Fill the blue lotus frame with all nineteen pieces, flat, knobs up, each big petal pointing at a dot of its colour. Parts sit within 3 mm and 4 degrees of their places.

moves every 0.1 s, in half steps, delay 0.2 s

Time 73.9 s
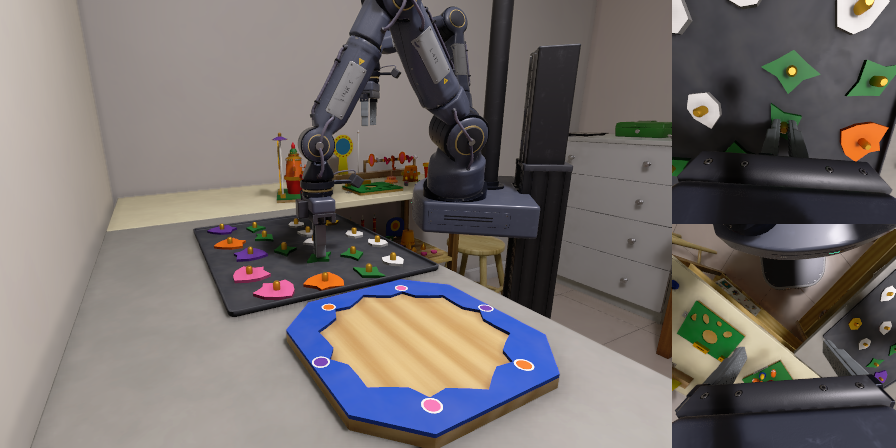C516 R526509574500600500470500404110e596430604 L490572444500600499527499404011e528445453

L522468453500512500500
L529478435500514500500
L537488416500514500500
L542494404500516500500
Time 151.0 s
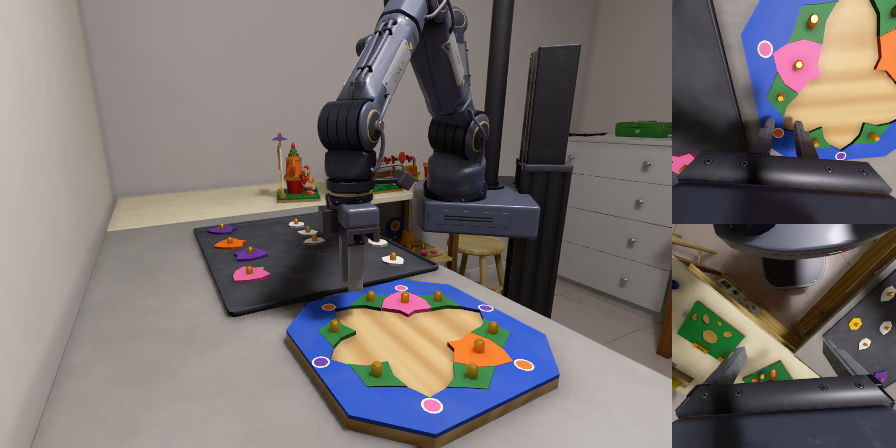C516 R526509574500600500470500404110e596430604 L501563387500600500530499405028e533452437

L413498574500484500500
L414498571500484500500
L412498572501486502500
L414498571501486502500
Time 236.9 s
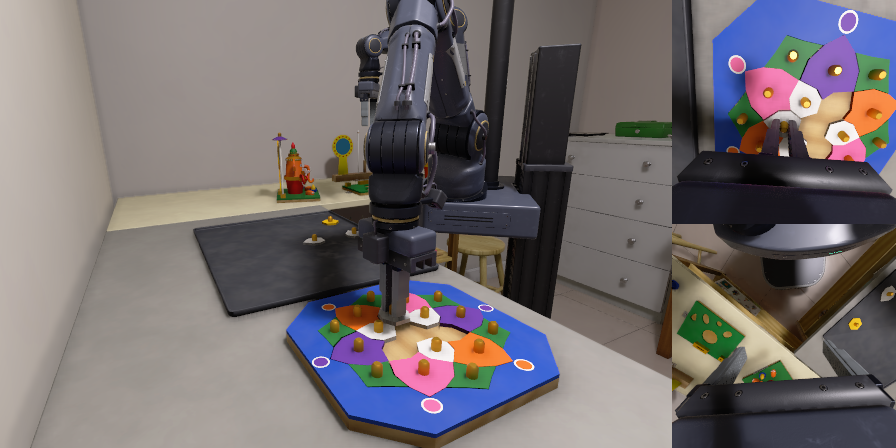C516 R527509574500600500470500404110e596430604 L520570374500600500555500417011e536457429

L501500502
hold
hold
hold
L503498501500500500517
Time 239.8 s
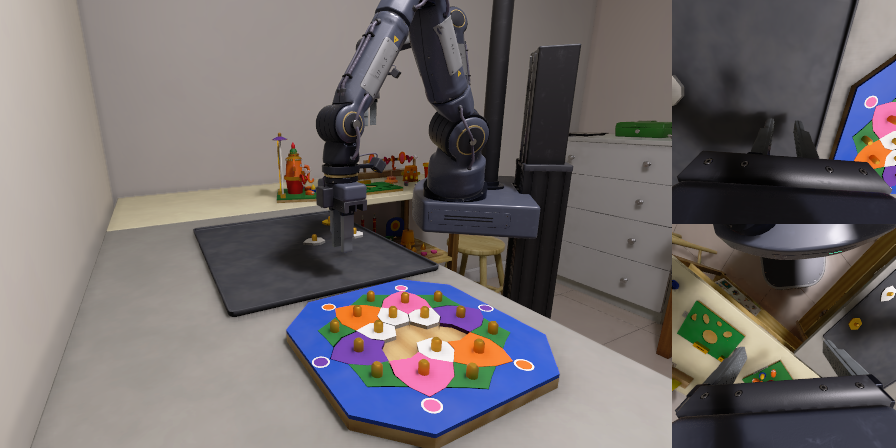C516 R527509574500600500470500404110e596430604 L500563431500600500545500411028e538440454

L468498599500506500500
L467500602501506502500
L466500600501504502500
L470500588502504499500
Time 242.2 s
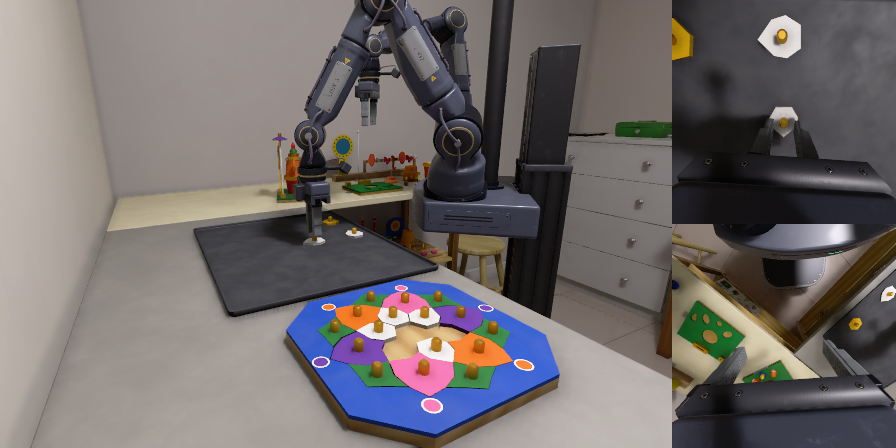C516 R527509574500600500470500404110e596430604 L486571472500600500538500407028e522444471

hold
hold
L501498502500500500472
hold
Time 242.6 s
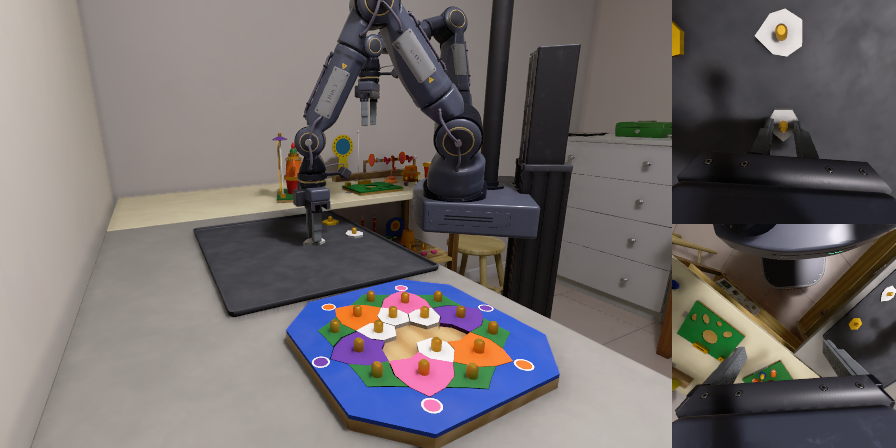C516 R527509574500600500470500404110e596430604 L485573472500600500538500407028e521445471

hold
hold
hold
hold
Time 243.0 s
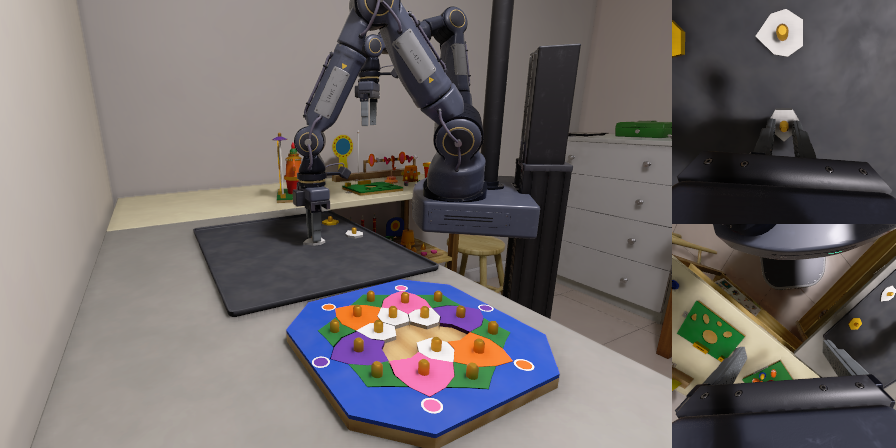C516 R527509574500600500470500404110e596430604 L485573472500600500538500407012e521445471

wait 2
L502480499
L503462497
L506456487500496500500
L511458471500492500500
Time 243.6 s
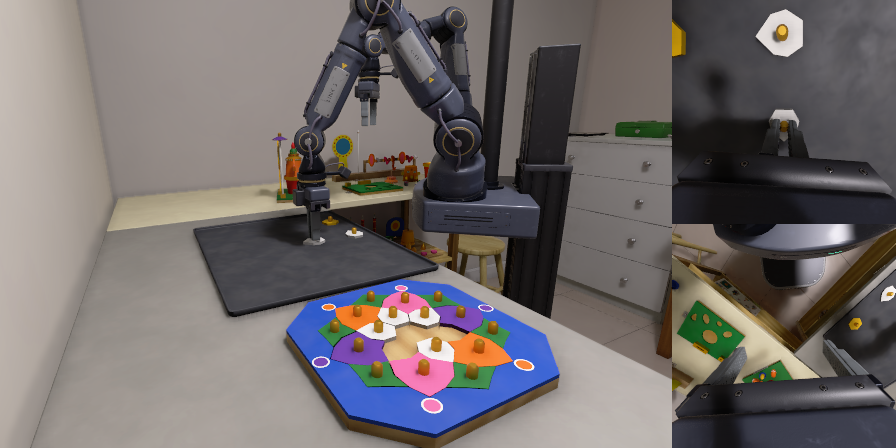C516 R526509574500600500470500404110e596430604 L485571472500600500538500407011e524443471

L517468450500490500500
L523478431500490500500
L527488411500488500500
L533494396500488500500
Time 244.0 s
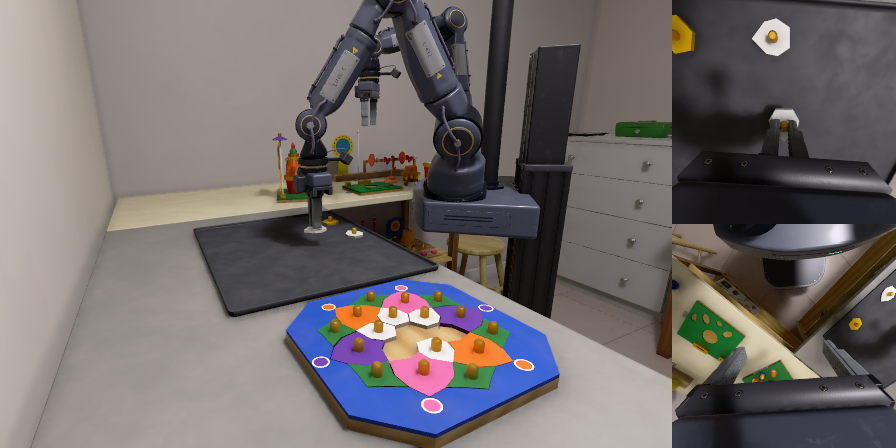C516 R527509574500600500470500404110e596430604 L487563466500600500542500409011e530439467

L534498394500488500500
L533498392498488501500
L533498392498488501500
L532498394500488500500
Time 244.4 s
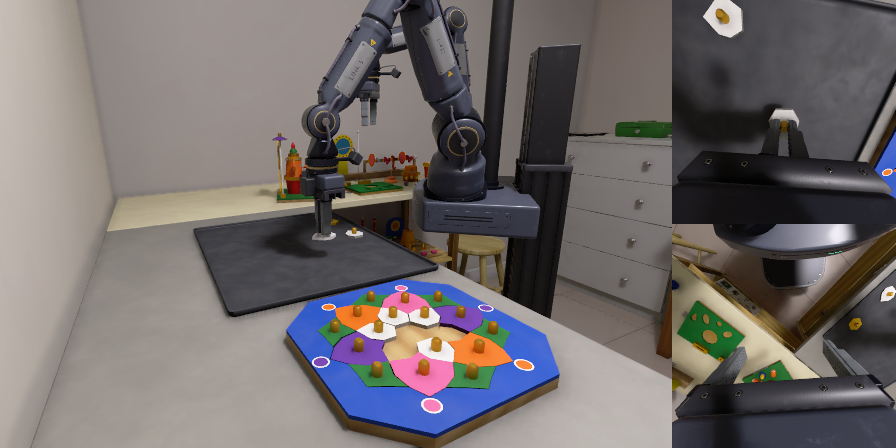C516 R527509574500600500470500404110e596430604 L493562446500600501550500413011e536439459

L533498392500488500500
L534500394499488498500
L533498392497488499500
L532498394498488501500
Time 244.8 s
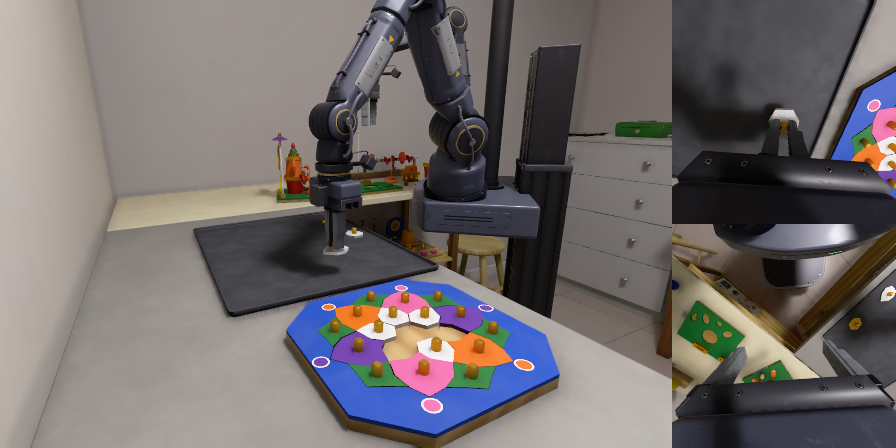C516 R527509574500600500470500404110e596430604 L500562420500600501558500419011e537442450

L534498394498488501500
L536498393500488500500
L534498394500488500500
L534498394498488501500
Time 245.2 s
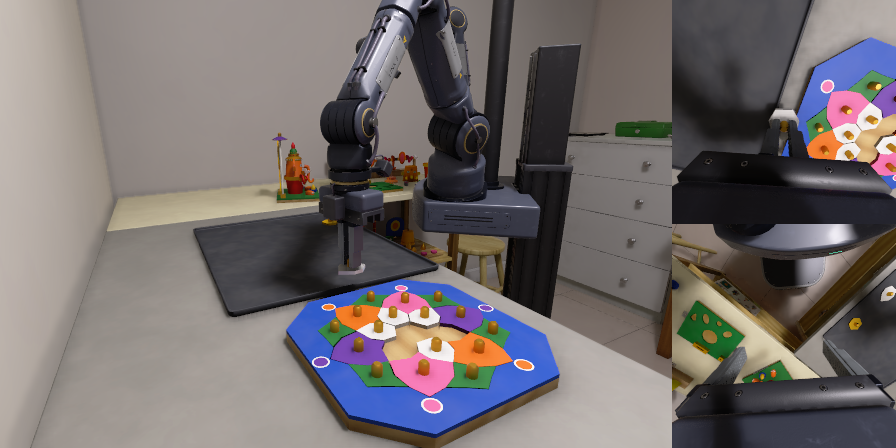C516 R526509574500600500470500404110e596430604 L507562397501600500565500424011e535448441

L532498394498488501500
L533498396498488501500
L530500408500488500500
L526504422500488500500
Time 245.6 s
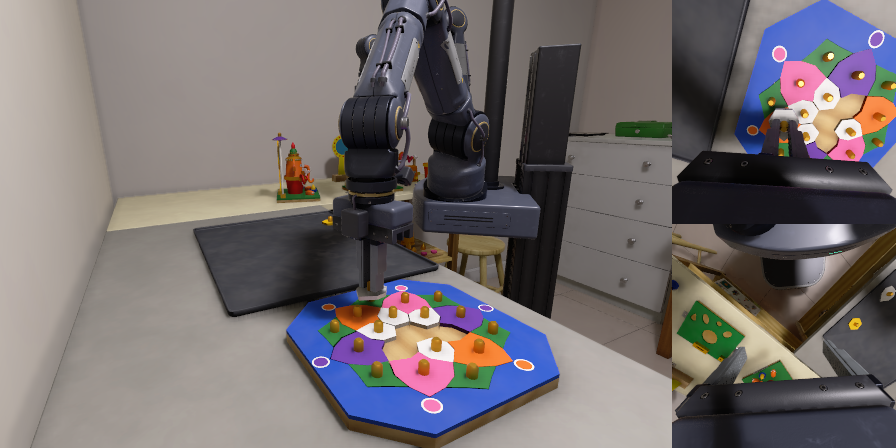C516 R526509574500600500470500404110e596430604 L514562373501600500572500430011e534457431

L520510441498488501500
L515516457498490501500
L511518475498494501500
L506518485500496500500
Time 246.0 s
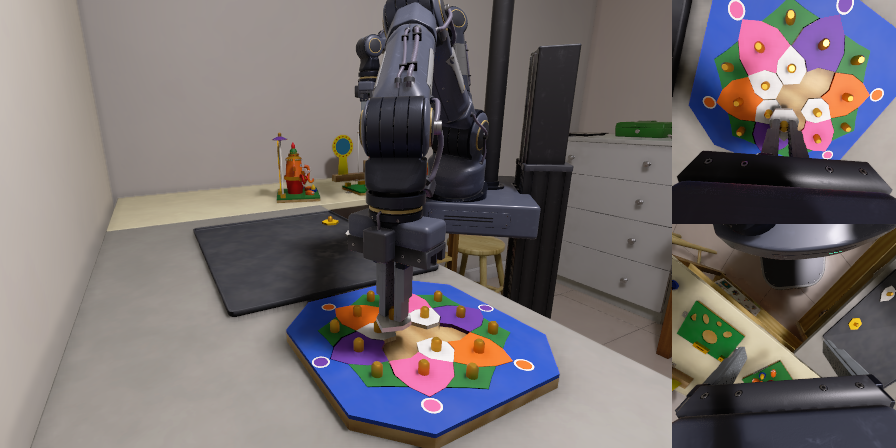C516 R527509574500600500470500404110e596430604 L518563359501600501577500436011e534465424

L503510495
L502504499
L501498502498500501500
hold
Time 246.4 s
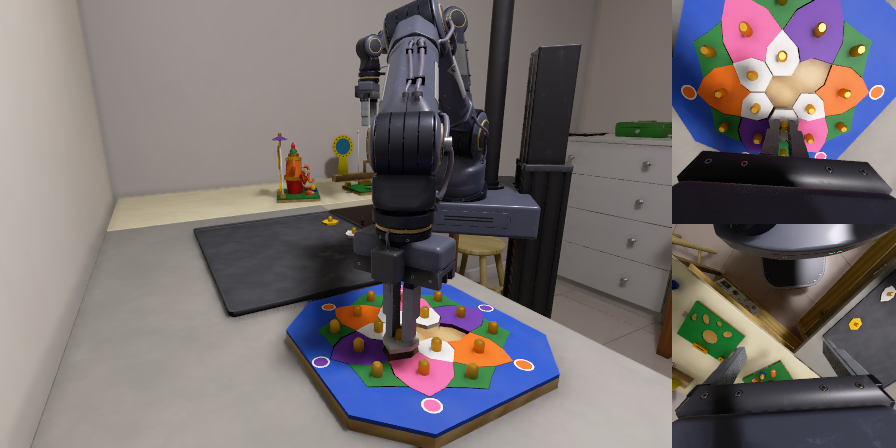C516 R527509574500600500470500404110e596430604 L519567355501600501579500439011e534469421

hold
L503498501
hold
L503500501
L503506501
L502510499
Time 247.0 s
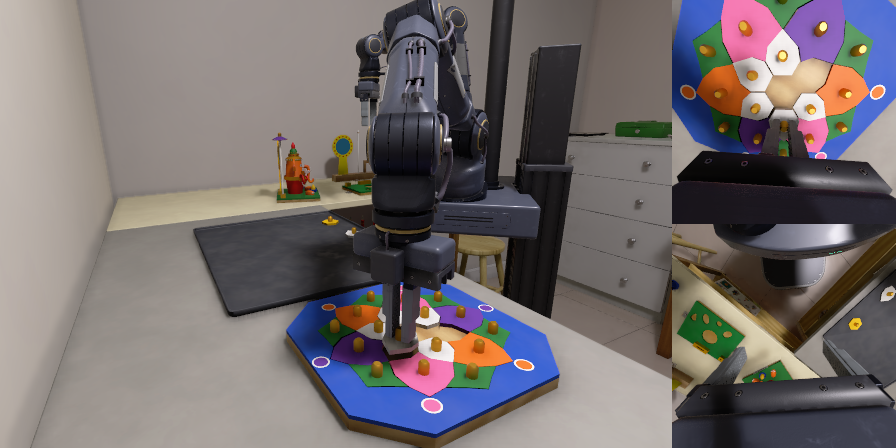C516 R527509574500600500470500404110e596430604 L519567355501600500579499439011e534469421

L500510500
L501508502
L501506502
L503504501
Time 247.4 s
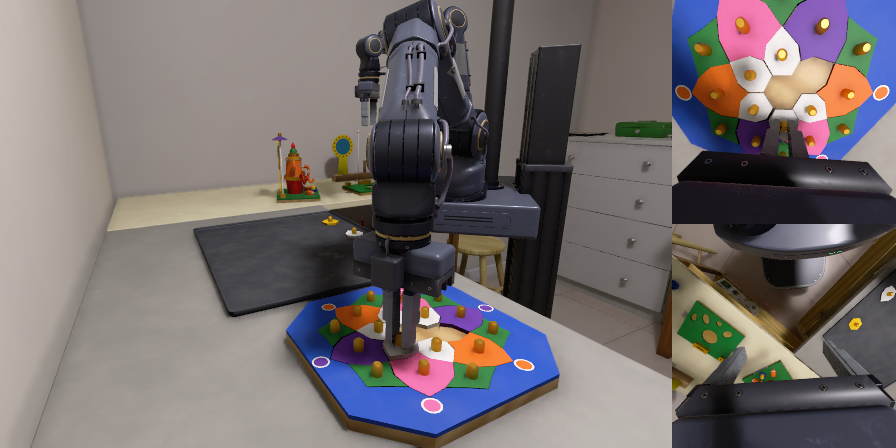C516 R527509574500600500470500404110e596430604 L519570354501600500579499439011e533470420

L502500499
L502500499
hold
hold
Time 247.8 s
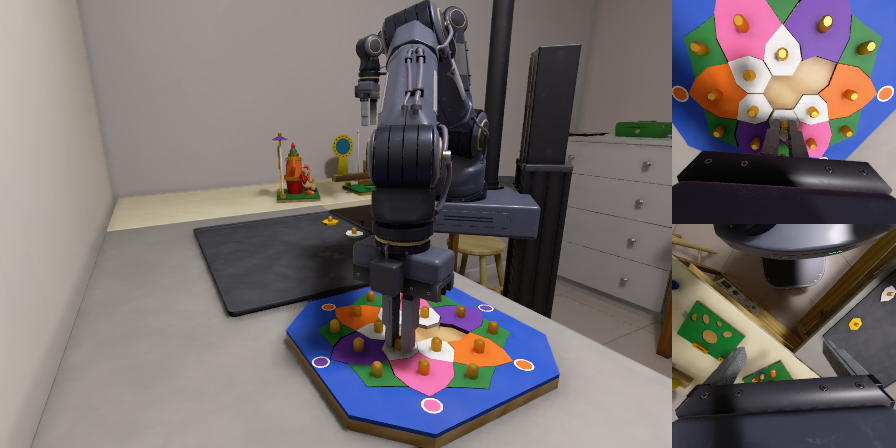C516 R527509574500600500470500404110e596430604 L519571354501600500579499439011e533471420

L501498502500500500517
hold
hold
hold
hold
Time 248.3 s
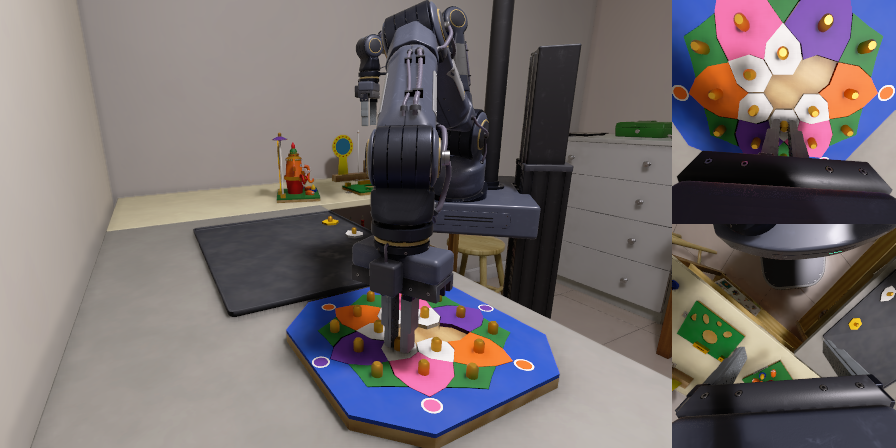C516 R527509574500600500470500404110e596430604 L519571354501600500579500439020e533471420

L503498501
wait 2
L503486501
L501474504
L501468515500494500500
L499468530500490500500
